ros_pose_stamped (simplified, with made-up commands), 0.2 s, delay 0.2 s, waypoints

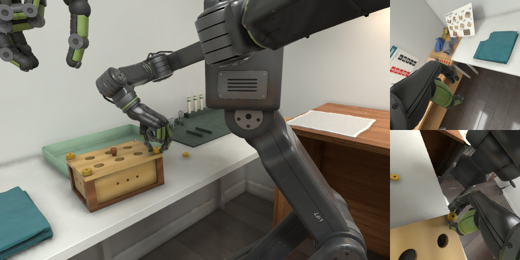R 270 31 884, 0 0 -100, -99 -17 0, 20, tips 15 30 125, 24 66 125, 6 64 126, -10 41 66, -22 39 60. L 207 482 1176, 1 0 -100, -94 -33 -1, 34, tips 15 -22 124, 23 -71 125, 7 -71 125, -10 -41 66, -21 -39 60. Base. Camera -26 768 1192, 22 -92 -31, -97 -22 -3
right_pose: {position: {x: 0.2698, y: 0.0308, z: 0.8845}, orientation: {x: -0.765, y: 0.644, z: -0.001, w: 0.000}}
right_gripper: {position: 0.0202}
right_thumb: {thumb_x: 0.0147, thumb_y: 0.0300, thumb_z: 0.1245}
right_index: {index_x: 0.0240, index_y: 0.0661, index_z: 0.1254}
right_middle: {middle_x: 0.0065, middle_y: 0.0644, middle_z: 0.1255}
right_ring: {ring_x: -0.0102, ring_y: 0.0405, ring_z: 0.0657}
right_little: {little_x: -0.0217, little_y: 0.0389, little_z: 0.0597}
left_pose: {position: {x: 0.2073, y: 0.4820, z: 1.1757}, orientation: {x: -0.817, y: 0.577, z: -0.004, w: 0.003}}
left_gripper: {position: 0.0337}
left_thumb: {thumb_x: 0.0150, thumb_y: -0.0224, thumb_z: 0.1242}
left_index: {index_x: 0.0234, index_y: -0.0709, index_z: 0.1254}
left_middle: {middle_x: 0.0066, middle_y: -0.0713, middle_z: 0.1254}
left_ring: {ring_x: -0.0099, ring_y: -0.0407, ring_z: 0.0656}
left_little: {little_x: -0.0215, little_y: -0.0388, little_z: 0.0595}
base: {forward: 0.0000, left: 0.0000, turn_left: 0.000}

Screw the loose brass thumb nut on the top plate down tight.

right_pose: {position: {x: 0.2702, y: 0.0309, z: 0.8844}, orientation: {x: -0.691, y: 0.723, z: -0.001, w: 0.000}}
right_gripper: {position: 0.0035}
right_thumb: {thumb_x: 0.0157, thumb_y: 0.0380, thumb_z: 0.1225}
right_index: {index_x: 0.0230, index_y: 0.0591, index_z: 0.1244}
right_middle: {middle_x: 0.0065, middle_y: 0.0574, middle_z: 0.1235}
right_ring: {ring_x: -0.0102, ring_y: 0.0405, ring_z: 0.0637}
right_little: {little_x: -0.0207, little_y: 0.0389, little_z: 0.0577}
left_pose: {position: {x: 0.2072, y: 0.4816, z: 1.1759}, orientation: {x: -0.817, y: 0.577, z: -0.004, w: 0.003}}
left_gripper: {position: 0.0344}
left_thumb: {thumb_x: 0.0150, thumb_y: -0.0229, thumb_z: 0.1243}
left_index: {index_x: 0.0243, index_y: -0.0710, index_z: 0.1254}
left_ring: {ring_x: -0.0100, ring_y: -0.0407, ring_z: 0.0652}
left_little: {little_x: -0.0215, little_y: -0.0389, little_z: 0.0596}
base: {forward: 0.0000, left: 0.0002, turn_left: 0.000}
